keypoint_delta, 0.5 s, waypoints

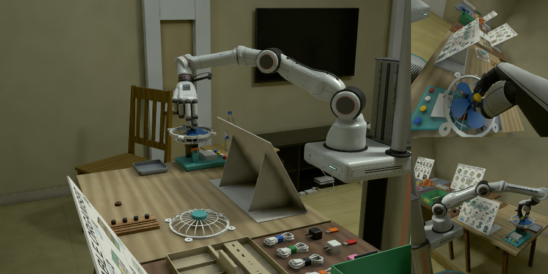R -68 440 1858, 1 100 -4, 3 -4 -100, 22, tips 22 44 176, 33 87 177, 9 88 178, -14 58 86, -30 58 78. Base. Camera 631, 0 26 97, 100 1 0

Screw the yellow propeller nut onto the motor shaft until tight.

R504500499509500482480501519t501509497i499497499m500495498r500501495l499502495 B500500500
